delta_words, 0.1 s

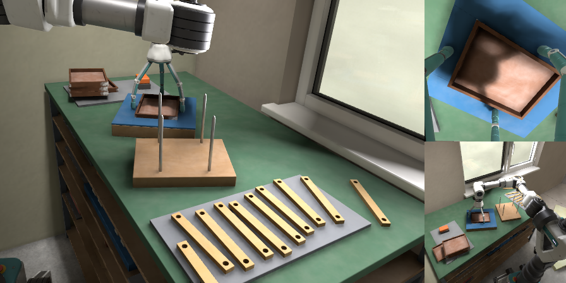R -144 432 1151, 0 100 4, 3 4 -100, 169, tips 0 -91 199, 79 46 200, -79 45 200. Base. Camera 1290, 4 44 90, 100 -8 0

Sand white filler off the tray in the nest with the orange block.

R up 9 tipaway 0 close 7t500506500i496498500m505497500 B500500500
